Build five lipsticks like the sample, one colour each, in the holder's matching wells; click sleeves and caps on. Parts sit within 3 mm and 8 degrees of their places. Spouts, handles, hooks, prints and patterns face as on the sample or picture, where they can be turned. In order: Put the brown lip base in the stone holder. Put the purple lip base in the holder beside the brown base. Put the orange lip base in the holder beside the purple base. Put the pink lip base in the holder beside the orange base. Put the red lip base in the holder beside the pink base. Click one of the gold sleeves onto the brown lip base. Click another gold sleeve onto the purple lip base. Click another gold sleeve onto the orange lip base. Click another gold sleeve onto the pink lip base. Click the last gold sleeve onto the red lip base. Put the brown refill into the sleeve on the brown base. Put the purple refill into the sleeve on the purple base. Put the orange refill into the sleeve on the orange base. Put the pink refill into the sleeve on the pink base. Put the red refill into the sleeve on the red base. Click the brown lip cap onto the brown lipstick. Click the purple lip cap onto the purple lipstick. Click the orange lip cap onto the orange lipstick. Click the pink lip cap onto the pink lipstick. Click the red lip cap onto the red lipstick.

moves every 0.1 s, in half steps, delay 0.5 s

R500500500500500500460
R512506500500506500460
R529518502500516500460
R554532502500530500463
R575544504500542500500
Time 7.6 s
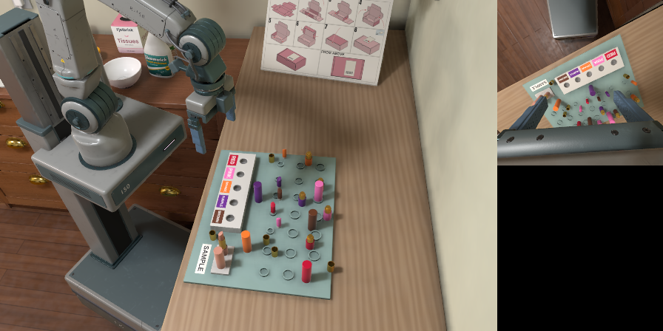C546 R471665435500600500552500586110e396580473

R585552506500548500500
R588554506500550500500
R588554506499550498500
R590554505499550498500
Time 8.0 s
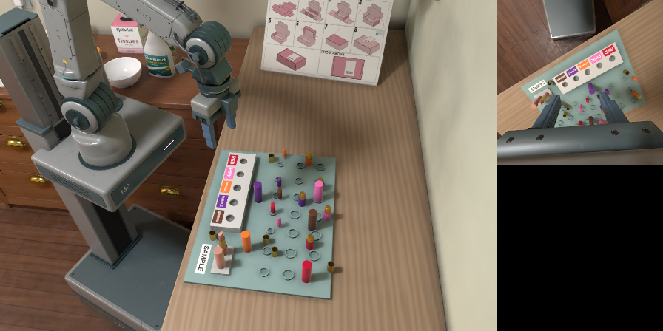C546 R477669435500600500562500579033e402581471

R588552506499550498500
R588552506499550498500
R587552505499550498500
R587554505500550500500
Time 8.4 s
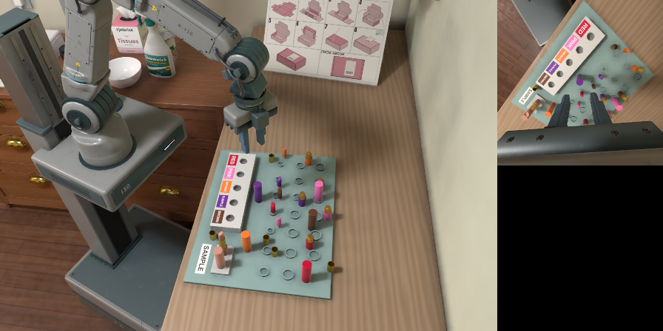C546 R495680437500600500586500551033e421587468

R580552504500546500500
R571546504499542498500
R552536503499532498500
R533528502499522498500
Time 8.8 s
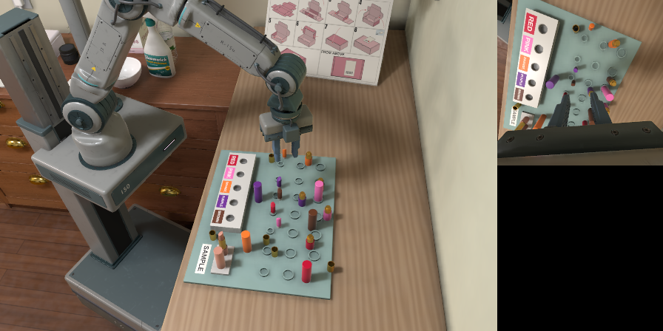C546 R514692438500600500599500517033e439598468

R516516500499512498500
R506506499
hold
R500500500
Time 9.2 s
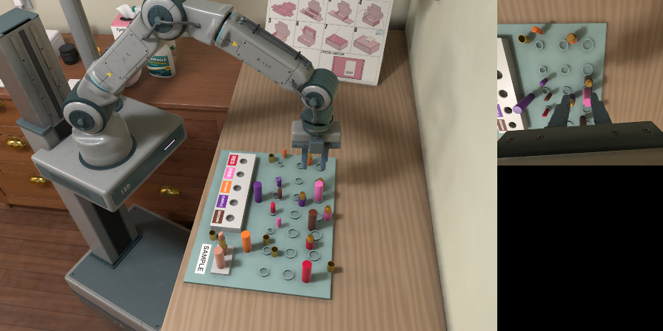C546 R529702439499600499599500486033e453610468

hold
R500508500
R501522502
R501538502
R499548503
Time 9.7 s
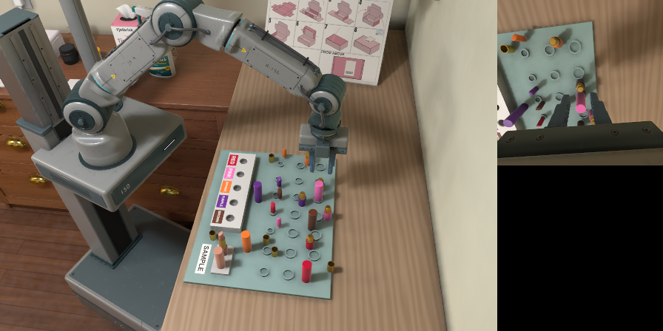C546 R532704439500600499598500481033e455612469

R500548500502500499500
R500542500
R499534498
R500524500
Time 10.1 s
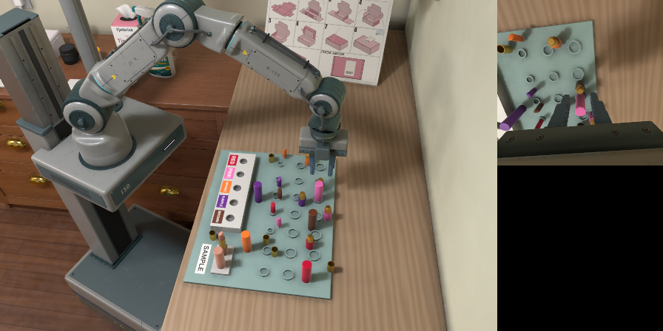C546 R532708440500600499598500481033e457614469

R500512500
R500504500
hold
hold
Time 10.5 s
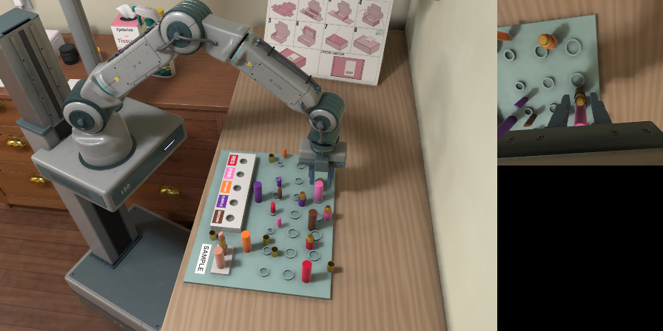C546 R532717440500600500598500481033e459617468

R500500500500500500483
hold
hold
hold
hold
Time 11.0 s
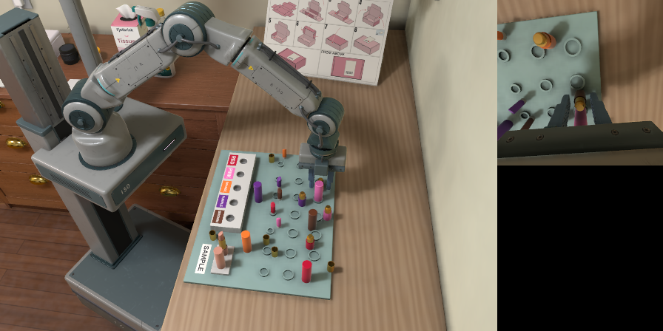C546 R532719440500600500598500481033e460618467

R500486500
R500466500
R498438501500494500500
R498414501500486500500
R494402497500476500500
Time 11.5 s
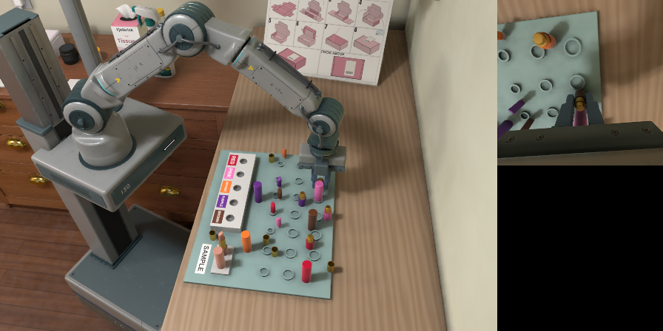C546 R532719440500600500598500481018e460618467

R487402493500464500500
R464426484500458500500
R433462473500456500500
R414498468501456502500
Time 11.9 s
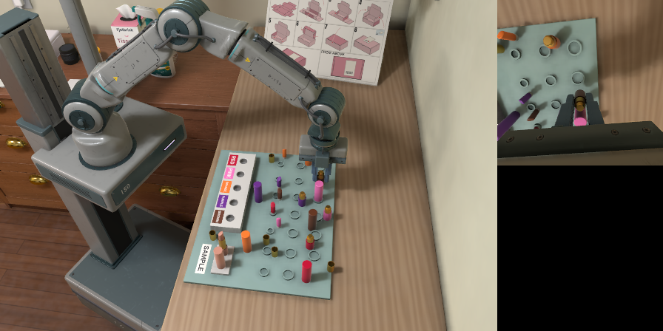C546 R532707440500600500599500486018e456613468

R410518465501458502500
R410528465500458500500
R410530465500456500500
R408530466500456500500
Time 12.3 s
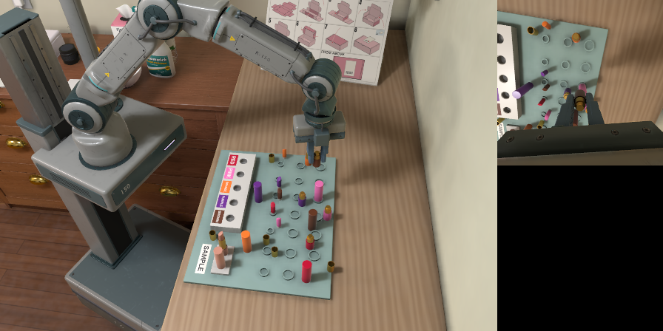C546 R524692437501600500599499515018e446603466

R410530465500456500500
R410530465500458500500
R410532465501458502500
R418532467501460502500
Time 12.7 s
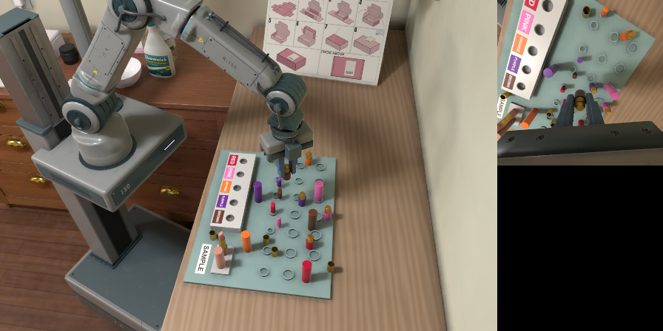C546 R505697429501600500589499545018e435596462

R431534474500464500500
R451532481498472501500
R471528489498480501500
R485518494500490500500
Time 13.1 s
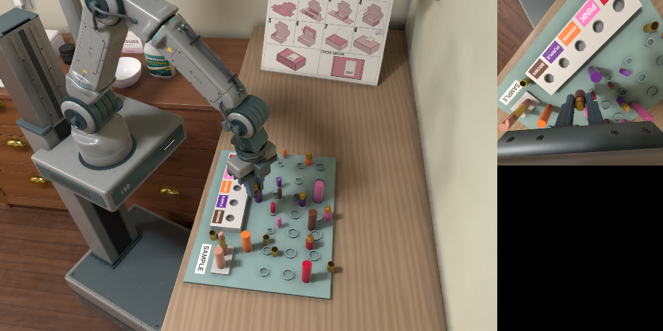C546 R485704421501600500570499571018e425591457

R494506497500496500500
hold
hold
R501502502
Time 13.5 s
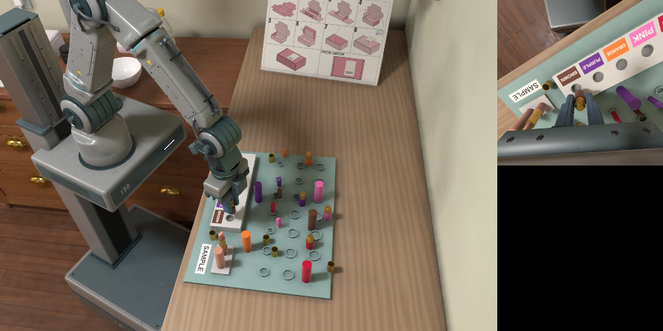C546 R474711417501600500553500585018e422591453

R502508499
R502516499
R502522499
R500524500
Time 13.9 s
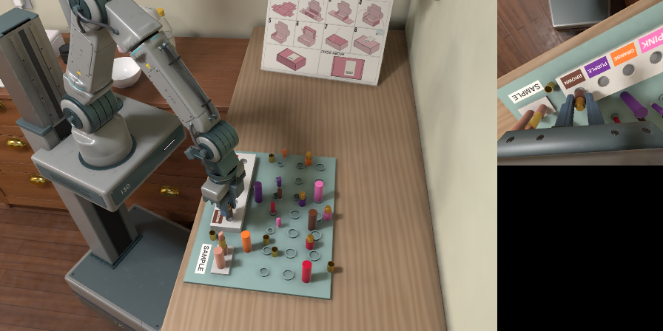C546 R474711416501600500552500586018e422591453

R500520500
R500514500
hold
hold
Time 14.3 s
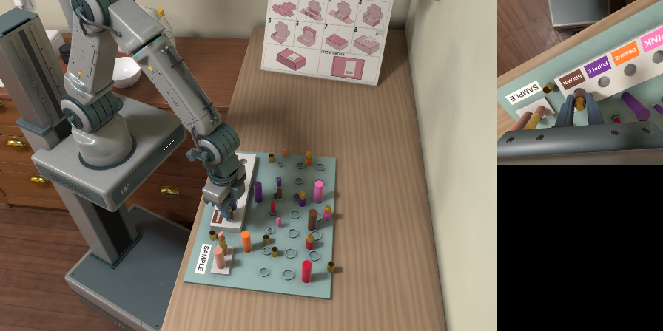C546 R474714416501600500552500585018e424592452

R500500500500500500517
hold
hold
hold
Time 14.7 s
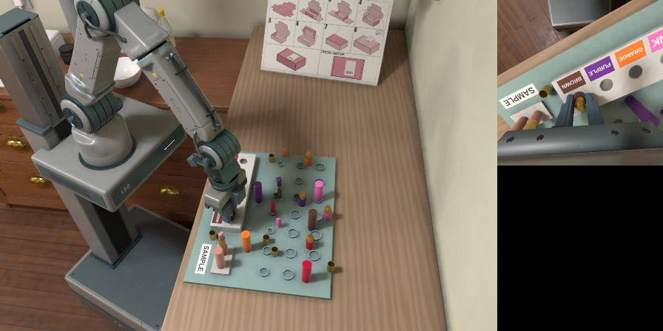C546 R474717416501600500552500585018e426594451

R500496500
R500478500
R503454501
R508426502500498500500
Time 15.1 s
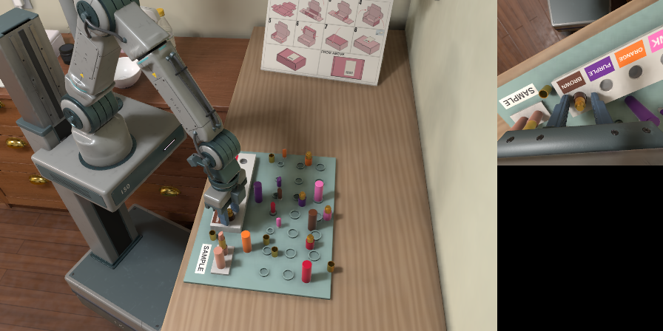C546 R474717416501600500552500585035e426594451

R518412504501494502500
R552440512501488502500
R585484522500486500500
R603514525500484500500
R604520527500484500500
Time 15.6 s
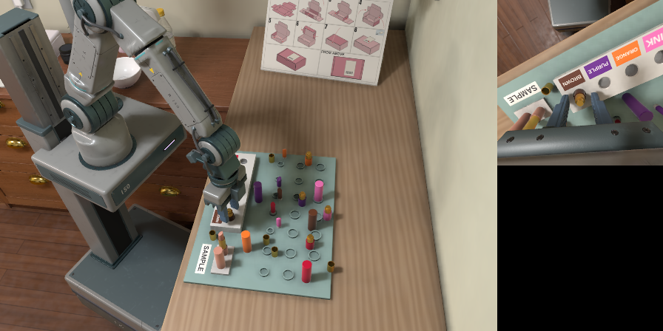C546 R474711416501600500552500586035e421590454

R602522528500484500500
R601522526500484500500
R590522523500486500500
R575520520500490500500
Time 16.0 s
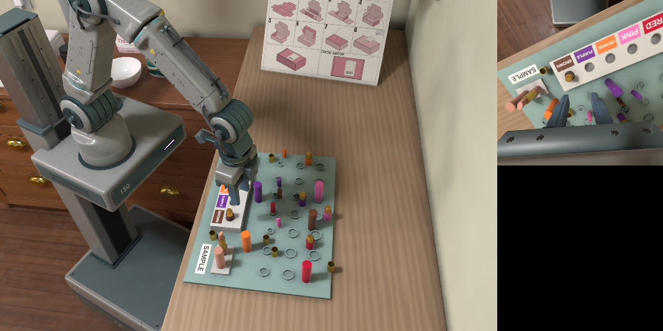C546 R487701420500600500544500590035e427593455

R554518516499492498500
R534516508499494498500
R515508503
hold
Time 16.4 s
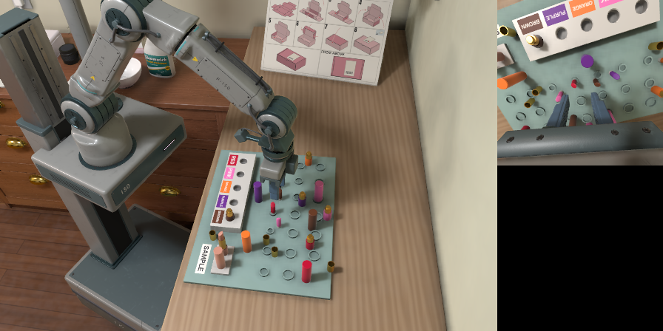C546 R509706426499600500533500594035e441603453

R500500500
hold
R500502500
R500516500
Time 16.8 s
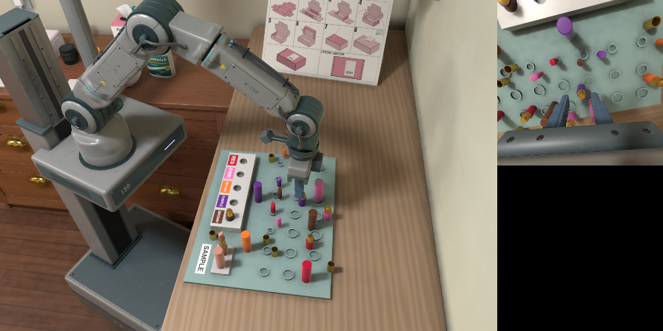C546 R519709429499600500528500596035e447608453

R498530501
R498538501502500499500
R500538500
R500528500
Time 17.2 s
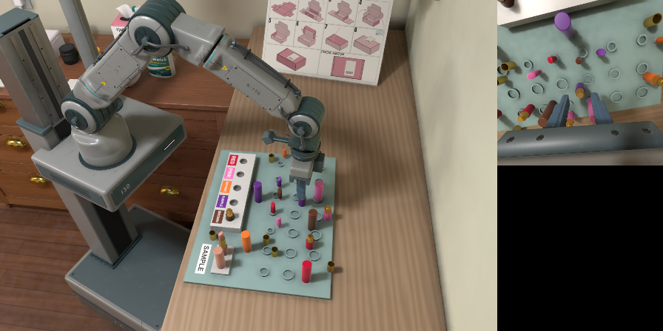C546 R519710429500600500528500596035e447608453

R500518500
hold
hold
R500500500
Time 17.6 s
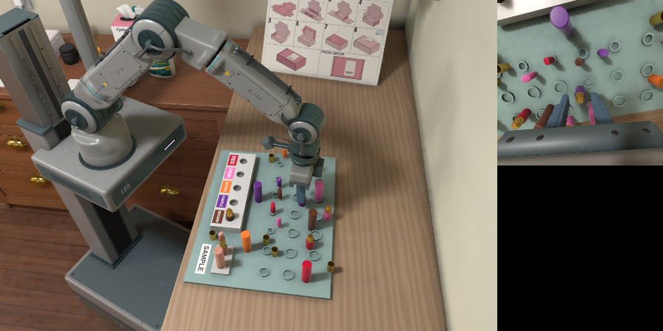C546 R519716429500600500528500596035e449611452

hold
R500500500500500500481
hold
hold
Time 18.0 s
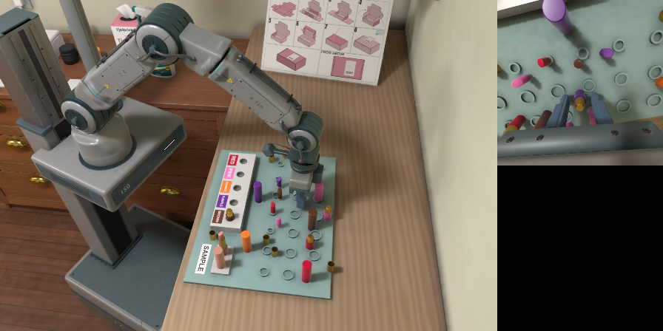C546 R519719429500600500528499596035e450612452

hold
R500496500
R497478499
R493454499
R472434499
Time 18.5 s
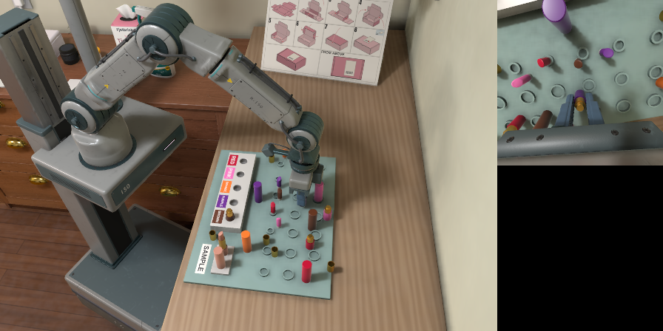C546 R519719429500600500528499596019e450612452

R448424501
R425432500
R409450500
R400468500498500501500
R395480501
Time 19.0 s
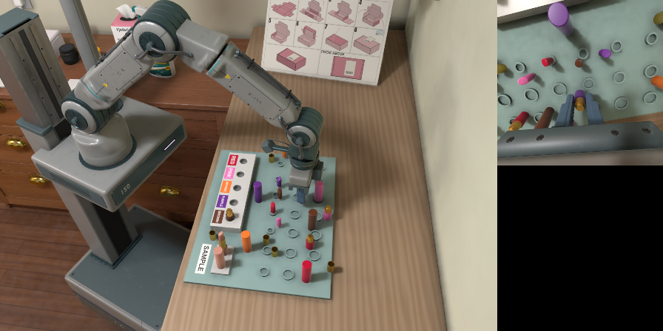C546 R518713429500600500528499596019e446607453

R395500501500500500500
R403522498
R427544499
R454556500
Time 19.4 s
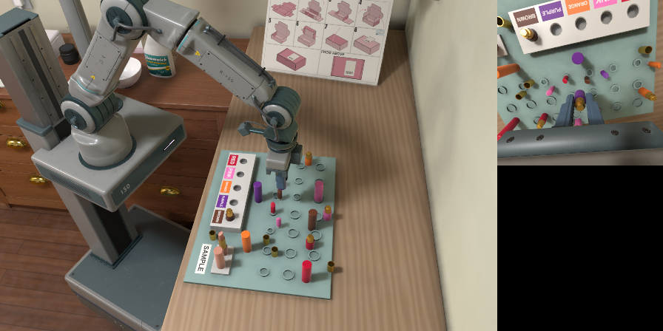C546 R501700429501600500528500596019e429594457

R478552501
R491536500
R497518499
hold
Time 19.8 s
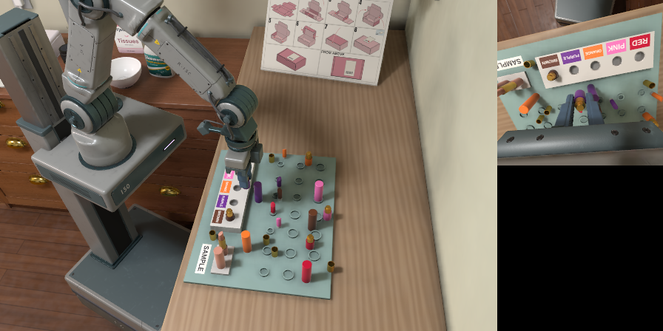C546 R480702428501600500528500596019e418588459

hold
hold
R500508500
R500516500
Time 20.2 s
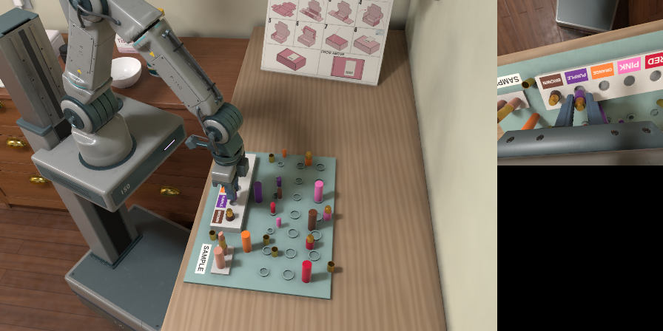C546 R476711428501600500528500596019e421590457

R500522500
R500522500
R500518500
R500512500
hold
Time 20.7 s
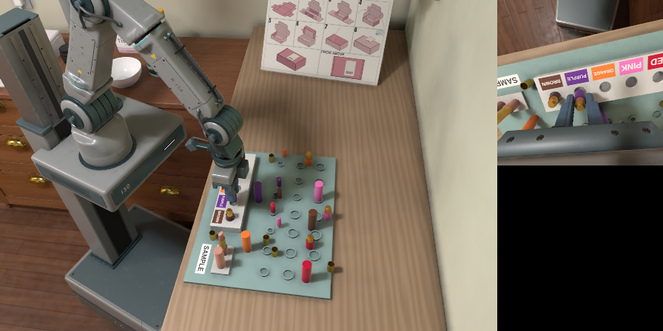C546 R476713428501600500528500596019e422590456

hold
R500500500
hold
R500500500500500500517
